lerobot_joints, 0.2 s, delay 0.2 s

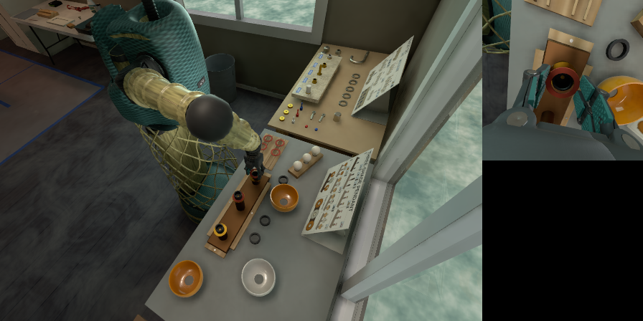R joints 109 23 27 126 -112 -36 18, 507 -138 121, 0 0 -100, 100 -7 0, 54. Torso joints 831. Base. Camera 828 -752 1144, -33 51 -80, 90 43 -10
{"j1.pos": 109.3, "j2.pos": 23.1, "j3.pos": 27.3, "j4.pos": 126.4, "j5.pos": -112.1, "j6.pos": -36.2, "j7.pos": 18.4, "grip.pos": 48, "t1.pos": 831.0, "forward.pos": 0.0, "left.pos": 0.0, "turn_left.pos": 0.0}

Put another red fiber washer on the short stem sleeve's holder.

{"j1.pos": 109.9, "j2.pos": 19.8, "j3.pos": 24.5, "j4.pos": 125.7, "j5.pos": -113.6, "j6.pos": -32.5, "j7.pos": 7.0, "grip.pos": 40, "t1.pos": 831.0, "forward.pos": 0.0, "left.pos": 0.0, "turn_left.pos": 0.0}
